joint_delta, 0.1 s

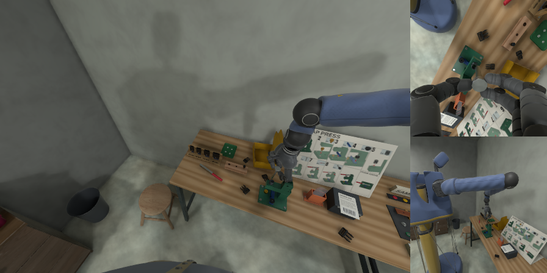R joints 105 44 -120 127 -70 -11 150, 616 -244 238, 12 -6 -99, 93 35 9, 17, tips 0 -22 159, 15 21 160, -15 14 159. Torso joints 863. Base. Camera 137 9 882, 70 15 -70, 20 -98 -1

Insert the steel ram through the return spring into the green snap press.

R497491496490488515499485t500507497i500492496m500497499 B500500500
